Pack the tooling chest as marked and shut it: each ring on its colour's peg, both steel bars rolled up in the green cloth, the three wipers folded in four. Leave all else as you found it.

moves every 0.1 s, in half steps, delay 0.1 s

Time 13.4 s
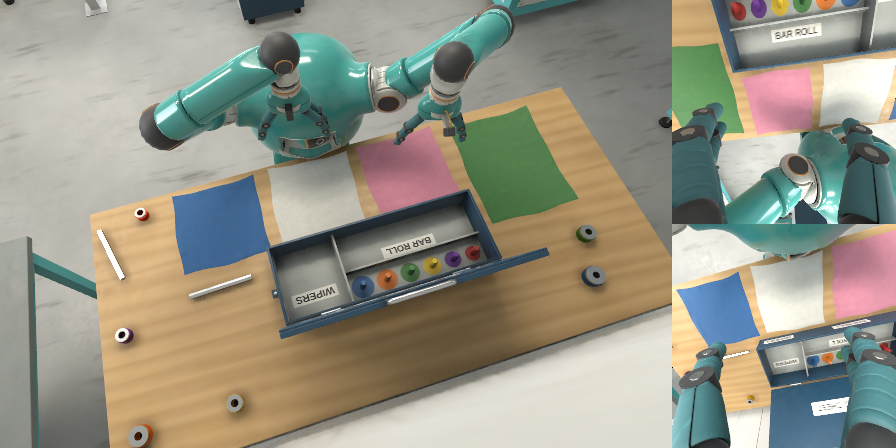C567 R479702395501600500599499512126t500425646i512574647m488574647e415680382 L557711395500600501401500489126t500575645i512426647m488426647e594684452

hold
B500502500
B499505500
B497511500
B496517500
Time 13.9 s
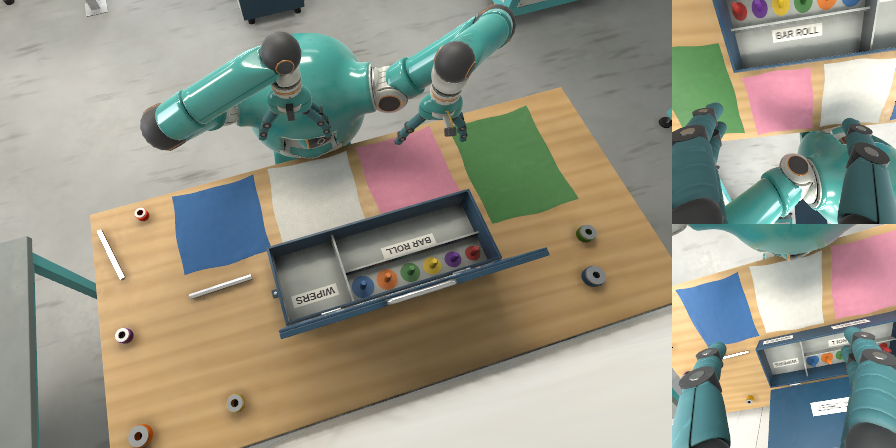C567 R481702395501600500599499512126t500425646i512574647m488574647e417680383 L559711395500600501401500489126t500575645i512426647m488426647e597684452

B495522500
B494526500
B493529500
B492532500
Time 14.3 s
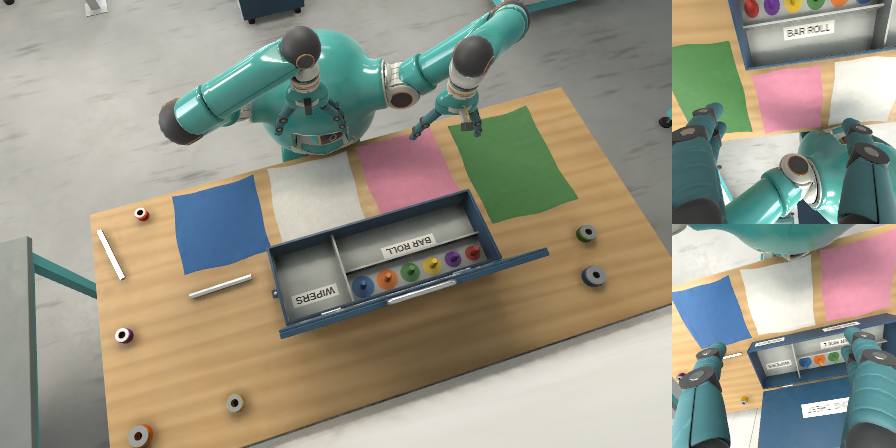C567 R490702398501600500599499512126t500425646i512574647m488574647e425680385 L568711399500600501401500489126t500575645i512426647m488426647e604684455

B491535500
B491536500
B491536501
B492535501
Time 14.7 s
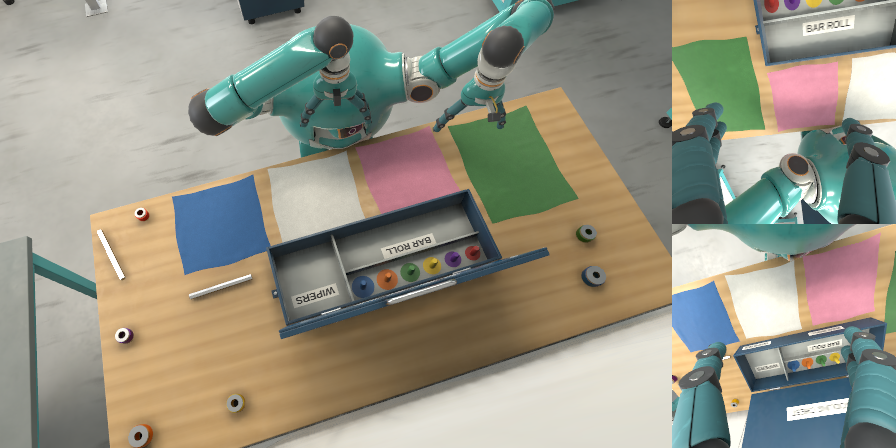C567 R507702405501600500599499512126t500425646i512574647m488574647e443680392 L585711405500600501401500489126t500575645i512426647m488426647e622684462

B492534500
B492532500
B493530500
B494526500
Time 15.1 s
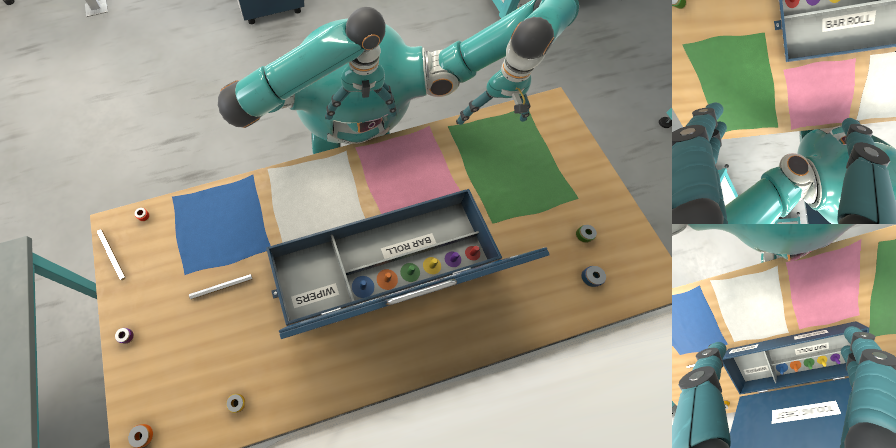C567 R521702410501600500599499512126t500425646i512574647m488574647e457680397 L599711410500600501401500488126t500575645i512426647m488426647e636684467

B495521500
B496516500
B497511500
B499506500
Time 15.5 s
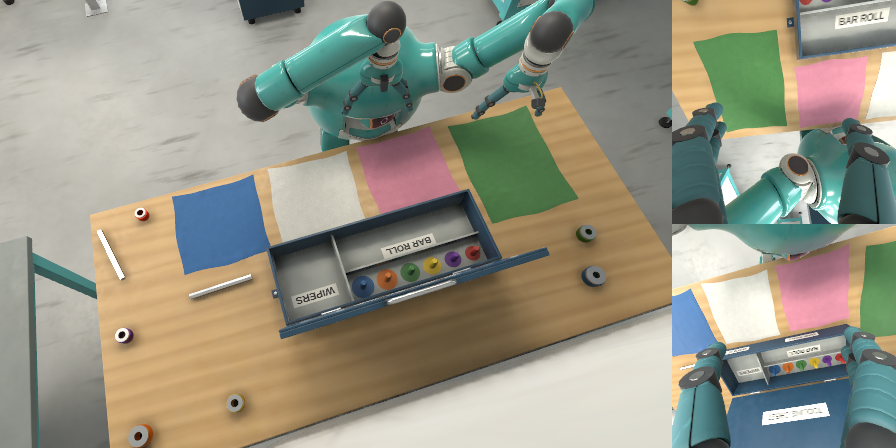C567 R528702412501600500599499512126t500425646i512574647m488574647e463680399 L606711413500600501401500488126t500575645i512426647m488426647e642684469

hold
hold
hold
hold
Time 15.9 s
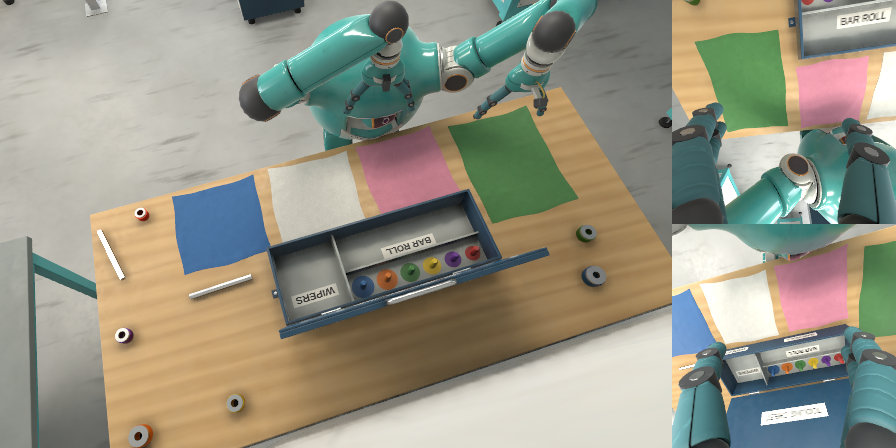C567 R528702412501600500599499512126t500425646i512574647m488574647e464680400 L606711413500600501401500488126t500575645i512426647m488426647e643684469

hold
hold
hold
L514510493497498499500t500495500i500505500m500505500
L531522485496494498500t500488500i500512500m500512500
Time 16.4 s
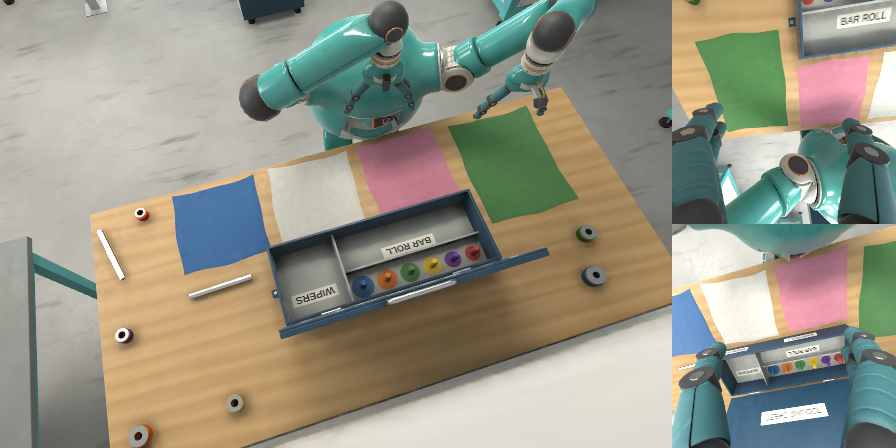C567 R528702412501600500599499512126t500425646i512574647m488574647e464680400 L606711413500600500401500488126t500575645i512426647m488426647e644685469

L547534474494492499500t500488500i500512500m500512500
L559544466492490498500t500490500i500511500m500511500
L565548464491488497500t500493500i500511500m500511500
L563548465491488497500t500494500i500511500m500511500
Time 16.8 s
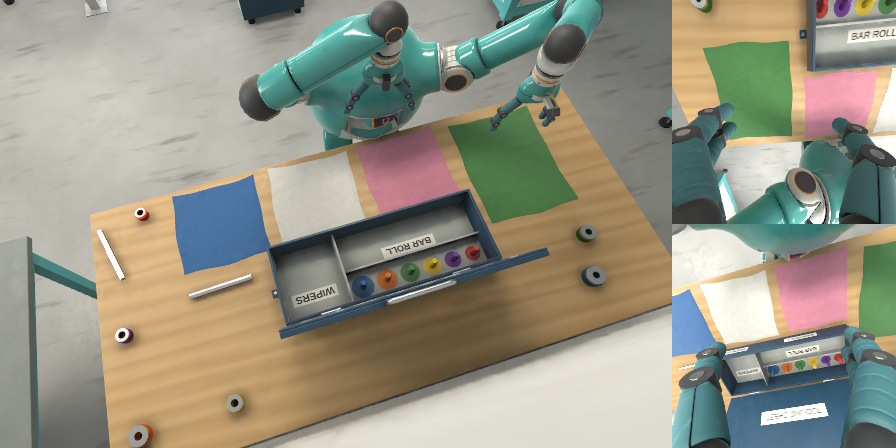C567 R528702412501600500599499512126t500425646i512574647m488574647e464680400 L618719407501600496402500482105t500562646i512440647m488440647e651693469

L563548465491488497500t500494500i500511500m500511500
L565548464489488495500t500494500i500510500m500510500
L565548464489488495500t500493500i500504500m500504500
L565548464492488496500t500492500i500504500m500504500
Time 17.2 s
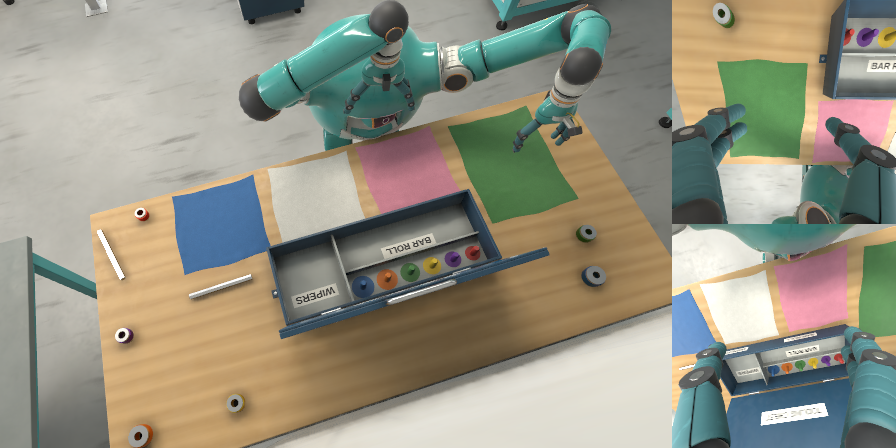C567 R528702412501600500599499512126t500425646i512574647m488574647e464680400 L632729399505599489404501473085t500554646i512453647m488453647e658703467

L565548464492488496500t500501500
L563548465491488497500t500493500i500510499m500510499
L565548464491490497500t500497500i500501500m500501500
L565548464489490495500t500497500
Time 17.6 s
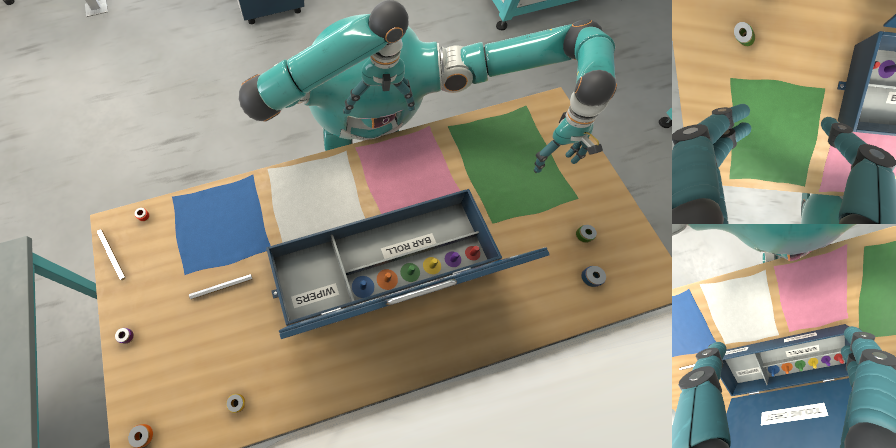C567 R528702412501600500599499512126t500425646i512574647m488574647e464680400 L646740391508598483406501465074t500549646i512458647m488458647e663713466

L565548464489488495500t500499499
L563548465491488497500
L562548464491488497500
L564550463491488497500
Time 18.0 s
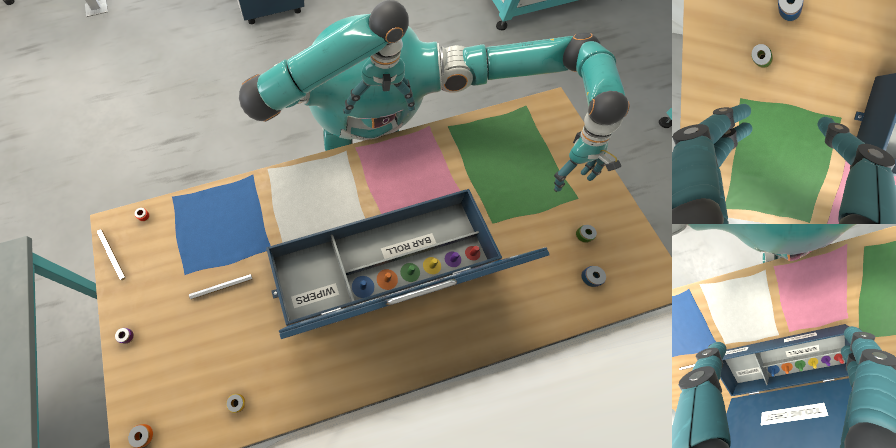C567 R528702412501600500599499512126t500425646i512574647m488574647e464680400 L658749385511597478409501458074t500547645i512456647m488456647e665720466

L565548464489488495500
L562546467491490494500
L548536471493492497500
L533524478494494499500
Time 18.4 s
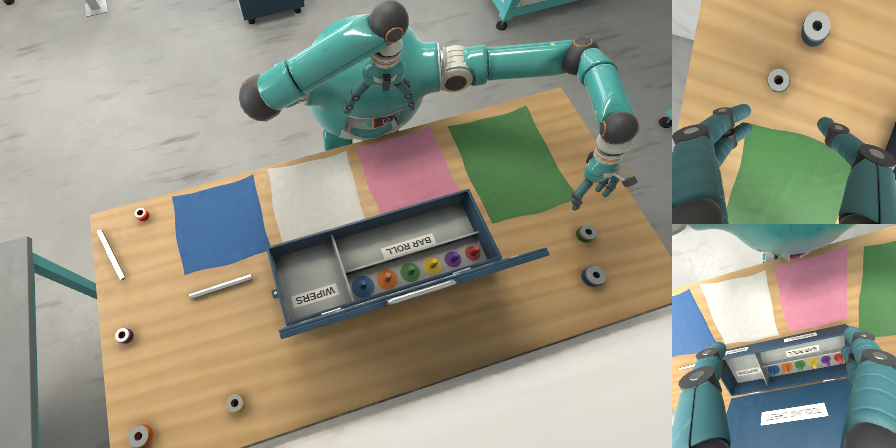C567 R529702412501600500599499512126t500425646i512574647m488574647e464680400 L674761376517595473414501449074t500546645i512456647m488456647e665720465

L518512488496496498500
L507504496
hold
hold
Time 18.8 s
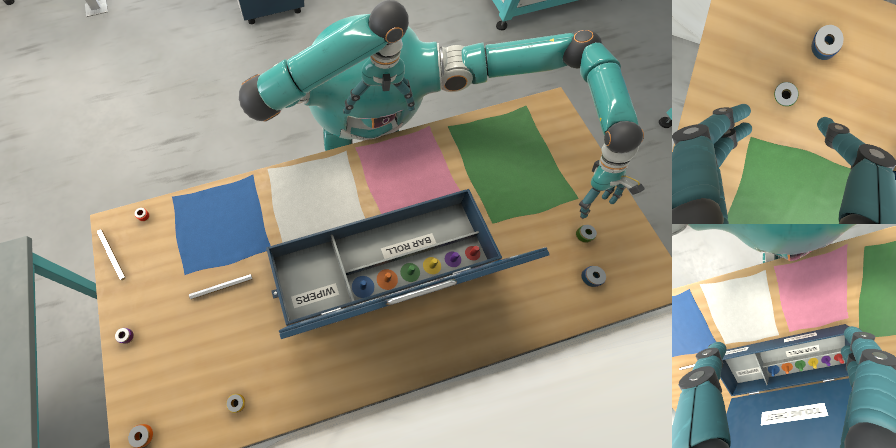C567 R529702412501600500599499512126t500425646i512574647m488574647e464680400 L678763374518594471415500447074t500546645i512456647m488456647e664716465

hold
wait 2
L499500498
hold
hold
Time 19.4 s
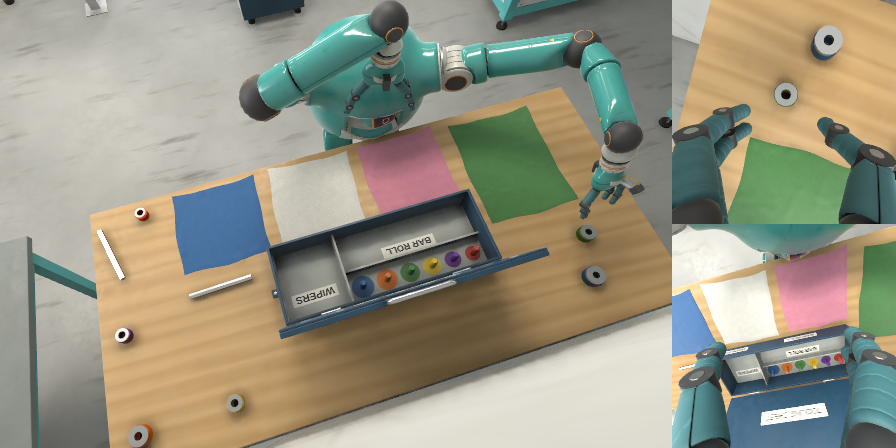C567 R529702412501600500599499512126t500425646i512574647m488574647e464680400 L677763374518594471415500447074t500546645i512456647m488456647e664715465

hold
L504512495t500495501i500504500m500504500
L507524488i500503500m500503500
L508538480t500487499i500510499m500510499
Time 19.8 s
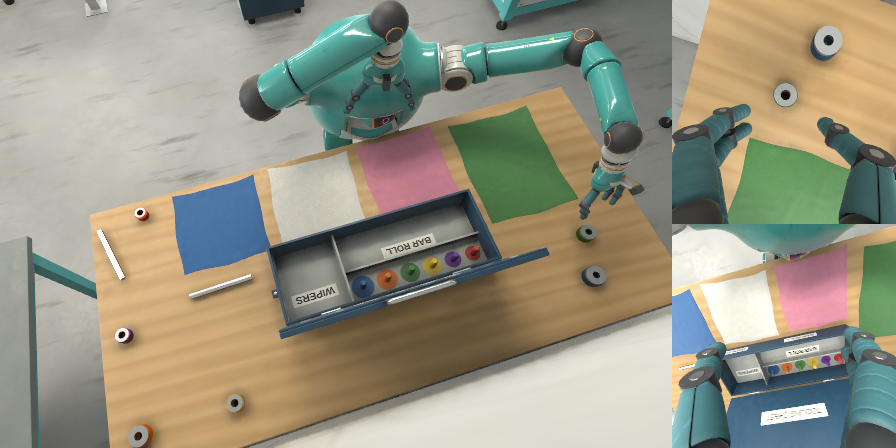C567 R529702412501600500599499512126t500425646i512574647m488574647e464680400 L678765373518594471415500447071t500545646i512457647m488457647e662711464

L510548475t500497500i500502500m500502500
L511556473t500488498i500510499m500510499
L512558475t500504500i500498500m500498500
L510558482
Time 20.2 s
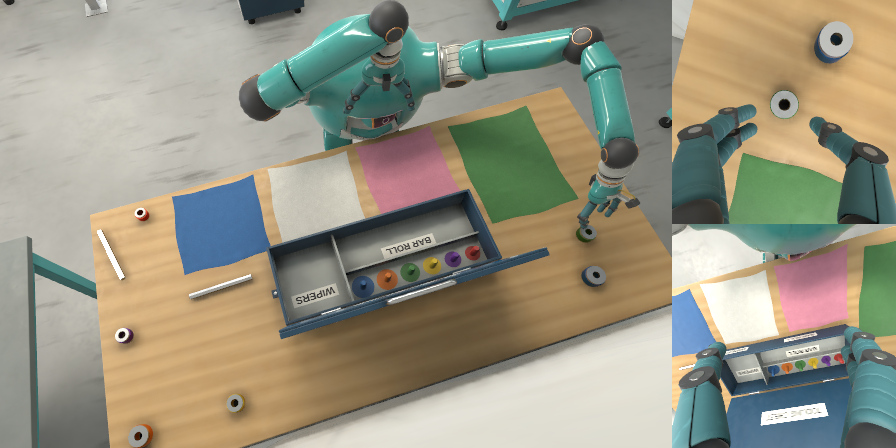C567 R528702412501600500599499512126t500425646i512574647m488574647e464680400 L680776368518594472415501447054t500535645i512464646m488464646e657706456

L506558487
L503546491
L502534496
L501518497
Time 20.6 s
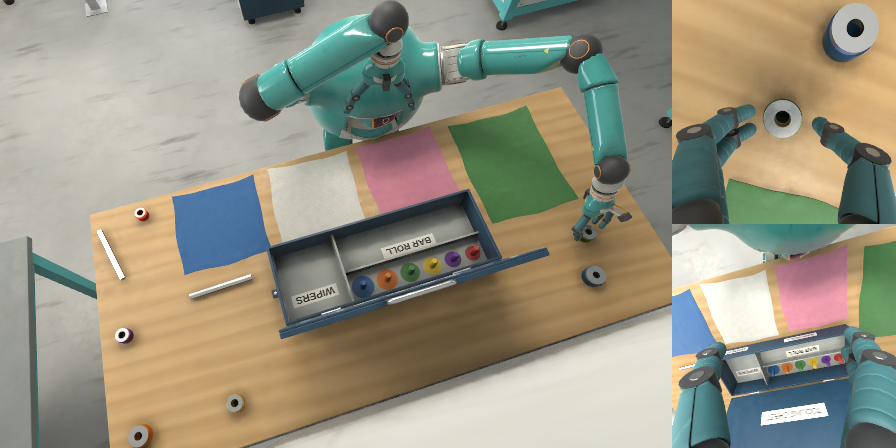C567 R529702412501600500599499512126t500425646i512574647m488574647e464680400 L681787365518594471415500447063t500541645i512461646m488461646e655706450

hold
hold
hold
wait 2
L503500501
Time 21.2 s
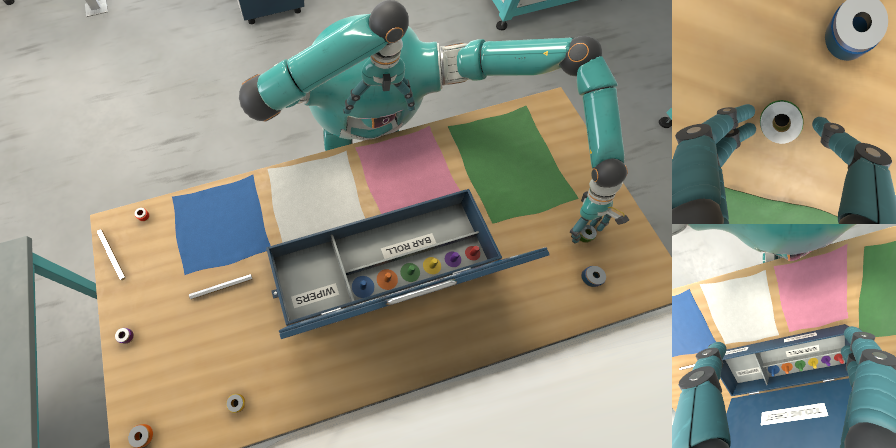C567 R528702412501600500599499512126t500425646i512574647m488574647e464680400 L681788365518594471415500447063t500541645i512460646m488460646e655707450

hold
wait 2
Lt500495500i500505500m500505500
hold
Lt500495500
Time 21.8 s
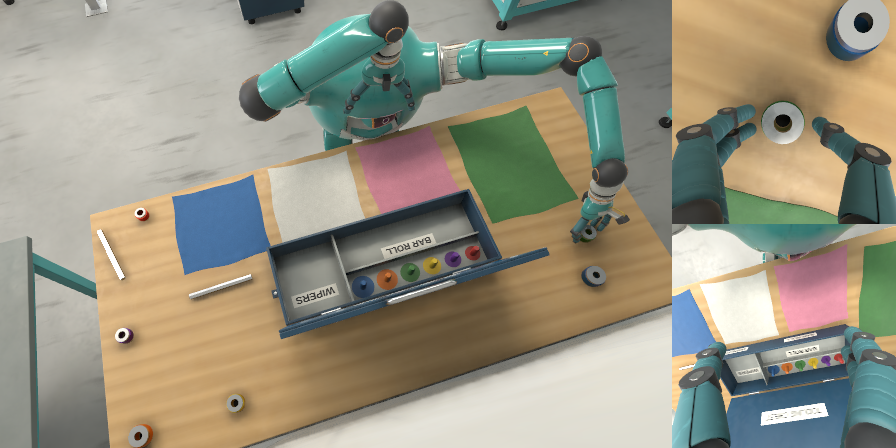C567 R528702412501600500599499512126t500425646i512574647m488574647e464680400 L682788365518594471415500447060t500539645i512462646m488462646e655707450

Lt500495500i500505500m500505500
Lt500495500i500505500m500505500
Lt500495500i500505500m500505500
Lt500495500i500505500m500505500
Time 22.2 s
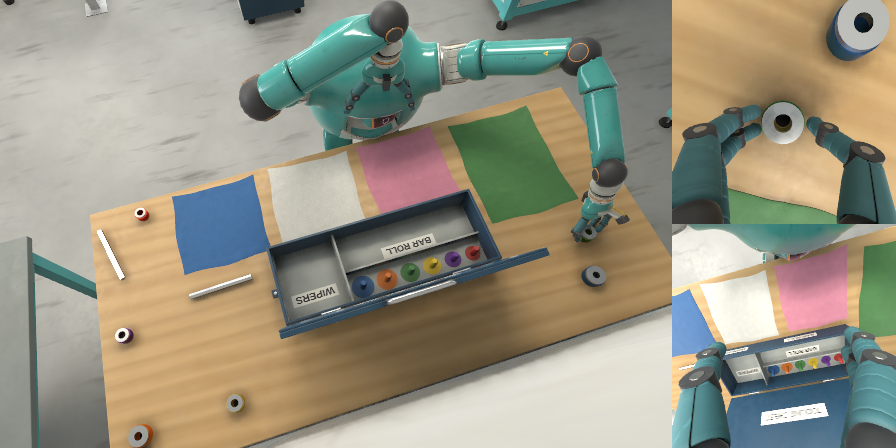C567 R528702412501600500599499512126t500425646i512574647m488574647e464680400 L682788365518594471415500447047t500533645i512468646m488468646e655707450

Lt500495500i500505500m500505500
Lt500495500i500505500m500505500
Lt500498500i500502500m500502500
Lt500492498i500506499m500506499
Lt500486496i500511497m500511497
Lt500483495i500512497m500513497
Lt500483495i500513497m500514497
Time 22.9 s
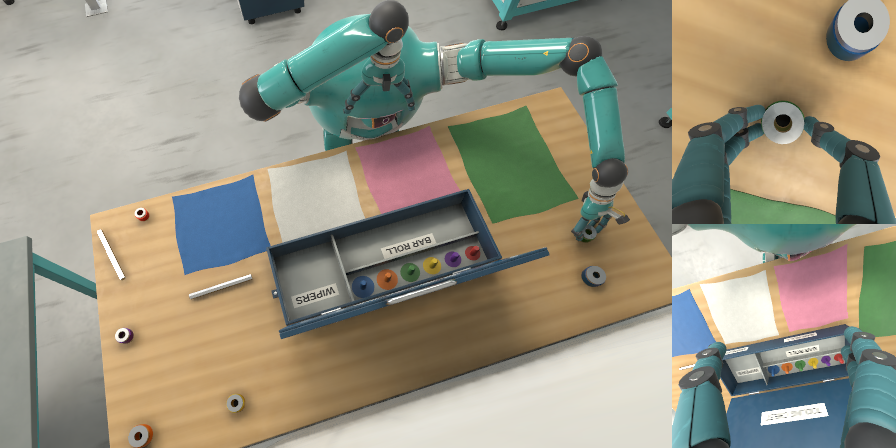C567 R528702412501600500599499512126t500425646i512574647m488574647e464680400 L682788365518594471415500447039t500528645i512472646m488472647e655707450

hold
Li500513497
hold
L500490500
L500472500
L497448507
L493426514
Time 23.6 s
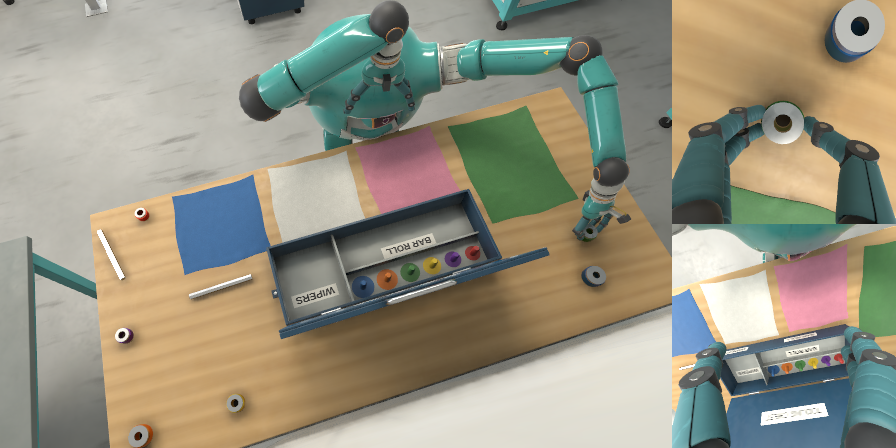C567 R529702412501600500599499512126t500425646i512574647m488574647e464680400 L682784365518594471415500447039t500528645i512472646m488472647e656706453

L489416519
L487416523
L488424522e518514534
L490442518e514514524
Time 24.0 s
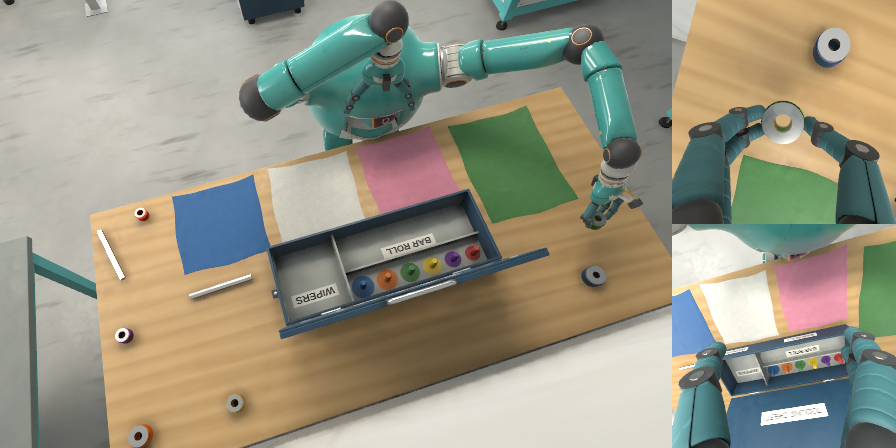C567 R528702412501600500599499512126t500425646i512574647m488574647e464680400 L679767369518594471415500447039t500528645i512472646m488472647e659707461

L494464513e506506513
hold
hold
hold
